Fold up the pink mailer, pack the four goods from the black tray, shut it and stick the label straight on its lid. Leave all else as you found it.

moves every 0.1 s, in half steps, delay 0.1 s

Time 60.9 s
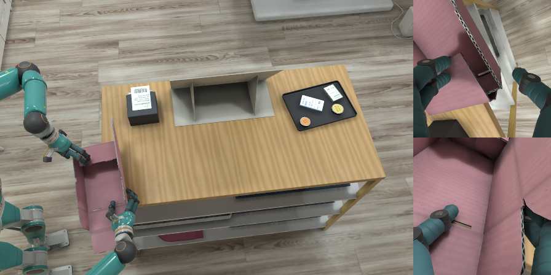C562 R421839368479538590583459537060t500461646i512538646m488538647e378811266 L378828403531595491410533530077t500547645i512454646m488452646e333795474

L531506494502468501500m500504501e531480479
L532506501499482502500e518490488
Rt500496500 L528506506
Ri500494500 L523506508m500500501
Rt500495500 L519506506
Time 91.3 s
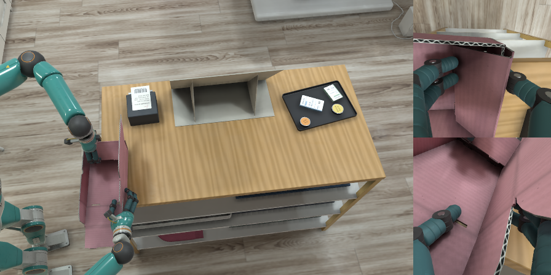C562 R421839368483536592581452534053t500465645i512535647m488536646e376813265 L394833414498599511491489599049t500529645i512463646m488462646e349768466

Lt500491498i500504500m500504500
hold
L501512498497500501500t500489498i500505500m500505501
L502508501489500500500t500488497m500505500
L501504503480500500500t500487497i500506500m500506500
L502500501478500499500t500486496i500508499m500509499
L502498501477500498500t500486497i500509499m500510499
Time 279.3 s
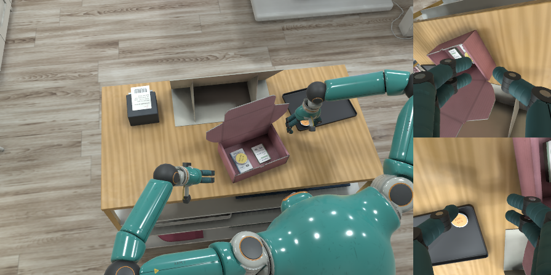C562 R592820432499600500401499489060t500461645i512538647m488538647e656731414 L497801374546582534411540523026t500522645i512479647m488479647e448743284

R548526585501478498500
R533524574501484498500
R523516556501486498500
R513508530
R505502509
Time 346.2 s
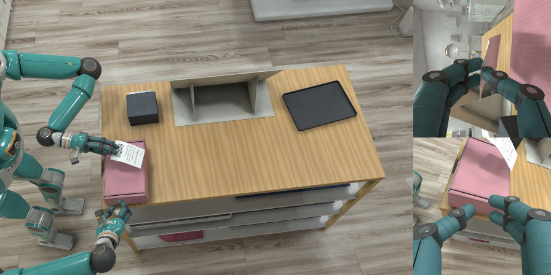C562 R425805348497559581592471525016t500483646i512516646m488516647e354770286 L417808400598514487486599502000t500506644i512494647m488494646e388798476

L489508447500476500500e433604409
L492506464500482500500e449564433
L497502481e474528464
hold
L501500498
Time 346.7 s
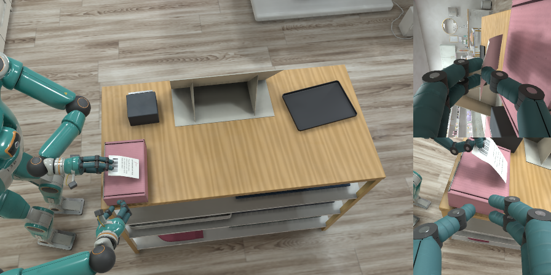C562 R425805348497559581592471525016t500483646i512516646m488516647e354770286 L414810387599515507485599499000t500506644i512494647m488494646e375820454

hold
L500502500
L500510500499500502500e490510502
L502516501500500504500e484518502
L502518501499500506500e482520501
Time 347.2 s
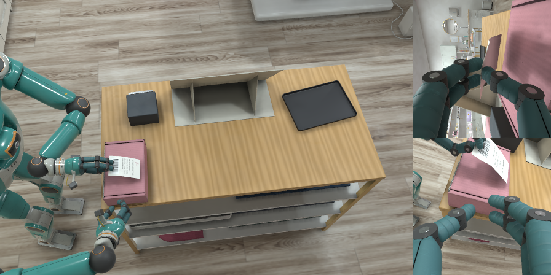C562 R425805348497559581592470525016t500483646i512516646m488516647e354770286 L414811387599515507485599499000t500506644i512494647m488494646e374821454

R502502505 L502520501500500511500e478522499
R506506525 L500516500498500519500e473526492
R513514545 L496514498499500528500e467530481
R516520562 L494516499497500536500e458532470
R519524574 L496514500495500540500e454530462
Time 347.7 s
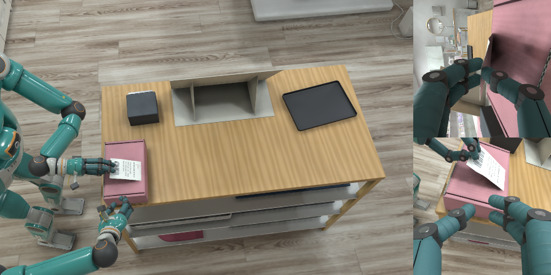C562 R427806353497559581592471525016t500483646i512516646m488516647e356771288 L414816387595530507471596498000t500506644i512494647m488494646e368828452

R520528583 L500514500496498538500e458522457
R518534587 L502514501499498537500e463514455
R511536579 L502512501498500534500e469508456
R501540566 L504510502498500530500e476502461
R495536550 L502506501499500517500e486500476
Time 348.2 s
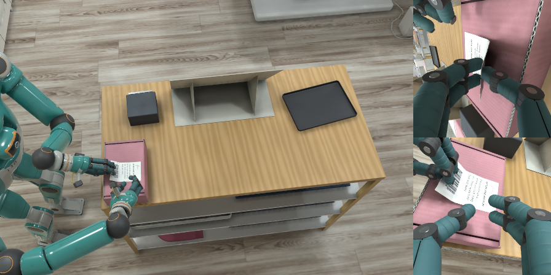C562 R431814375496559581592471525016t500483646i512516646m488516647e365776299 L414821387579561506439579495000t500507644i512494647m488494646e357833441

R494530537
R495534520 L500502500
R498534505
R500526500
R501522498
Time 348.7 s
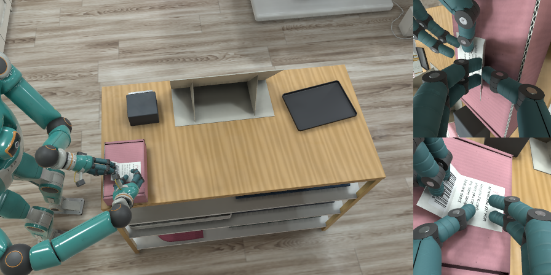C562 R430823384497558581592471525015t500484645i512516646m488516647e366781302 L414822387574567505433574495000t500507644i512494647m488494646e355833438

R501522498
Rt500498501
Rt500497501
hold
Lt500495498i500507497m500505498
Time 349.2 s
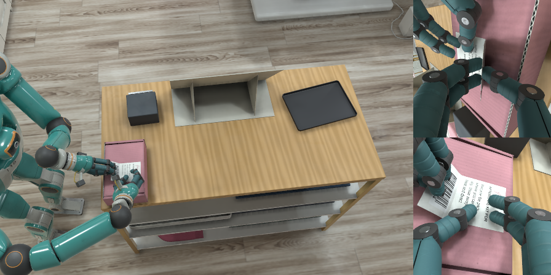C562 R430824384497558582592470525014t500485645i512516646m488517647e366782302 L414822387574567505433574495000t500507645i512494647m488494646e355833439

Rt500496502m500499500 Lt500499499i500502499m500501499e494502493
L500498500t500501500i500499500m500499500
Lt500502500i500497500m500497500
Rt500495502 Lt500503500i500496500m500496500
Lt500504500i500494500m500495500
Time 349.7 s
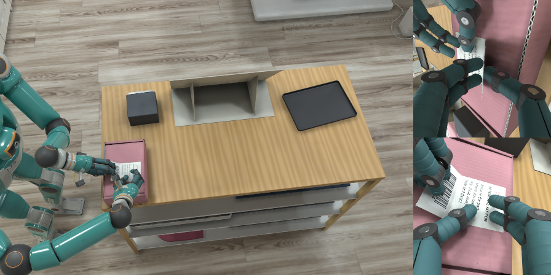C562 R430824384497558582592470525014t500485645i512516646m488516647e366782302 L413822387574567505433574495000t500509645i512493647m488492646e354834438

Lt500508500i500492500m500493500
Rt500494502 Lt500509500
Rt500494503 Lt500508500
hold
Rt500494503m500499500 Lm500499500e494500495
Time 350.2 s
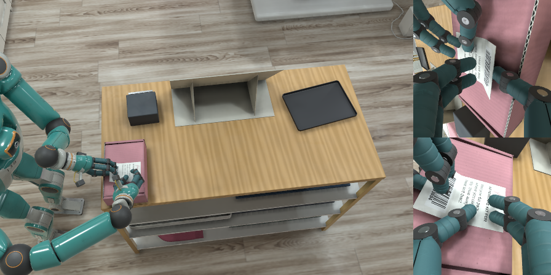C562 R430824384497558582592470525014t500484645i512516646m488516647e366782302 L413822387574567505433574495018t500520646i512484647m488485646e354833438

Rt500493503
L498500499t500500499e485504489
Rt500492503 L495500498t500499499e481508485
L490498498t500498499e481506485
L482494496t500498500e481504485
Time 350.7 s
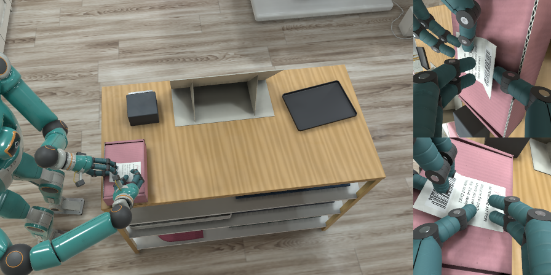C562 R430824384496558582592471525015t500484645i512516646m488516647e366782303 L413822387574567506434575495019t500520645i512484647m488485646e351834436

Rm500499500 L475490498t500498500e477504483
Rt500492502 L469488495t500497499e470506478
Rt500494502m500501500 L466486498e467506476
Rm500501500 L465484509t500497498e473506486
R505522494t500498501 L467482525500500500500t500496498e473510497
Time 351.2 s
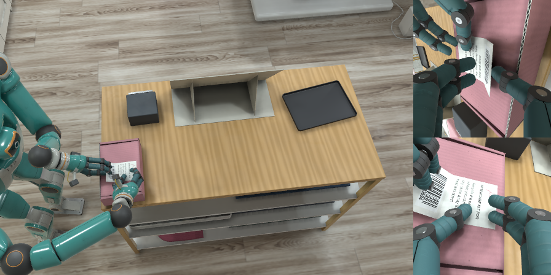C562 R430823384495557582593472525020t500478647i512516646m488515647e367782303 L408821388574566506434575495019t500520646i512484647m488485646e344836432

R502510495t500498501 L485486544500500489500e463522514
R502496495t500498501 L507492558503500479500t500499501e469530541
R490486498t500499501 L517490575504500471500t500500501e466536561
R472480505 L516484591502500466500e461538581
R458484510t500503499 L513484602503500460500e464536611
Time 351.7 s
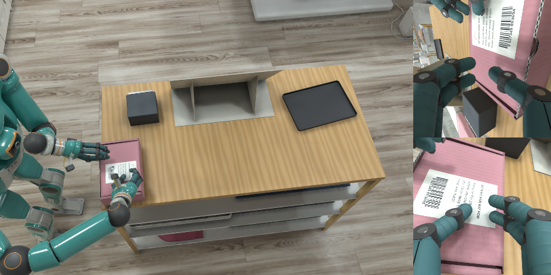C562 R429821384497559581592471525020t500479647i512516646m488516647e366780301 L407816403585553506447585496016t500517646i512484647m488484646e336843439

R453494512t500504498 L516484606504500458500
R456504511 L517486595504500462500
R463512510 L516488582504500467500
R480522506e493504492 L512492567503500473500
R493528501 L508494550502500481500
